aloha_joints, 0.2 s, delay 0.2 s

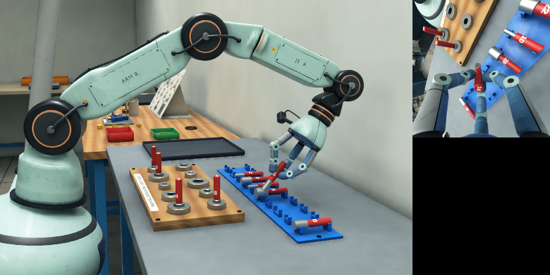R joints 9 45 61 -5 102 -9, 461 -102 74, -61 -1 -79, 79 0 -61, 9, tips 0 -20 145, 8 5 144, -7 4 144. Torso joints 243. Base. Camera 7 -1081 380, 26 94 -20, 96 -27 0
[0.157, 0.781, 1.063, -0.089, 1.786, -0.153, 0.06, 0.000, -0.020, 0.145, 0.008, 0.005, 0.144, -0.007, 0.004, 0.144, 0.243, 0.000, 0.000, 0.000]

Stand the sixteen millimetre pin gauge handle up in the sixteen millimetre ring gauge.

[0.146, 0.385, 1.634, -0.041, 1.332, -0.133, 0.00, 0.000, -0.014, 0.143, 0.003, 0.001, 0.141, -0.004, 0.001, 0.142, 0.243, 0.000, 0.000, 0.000]
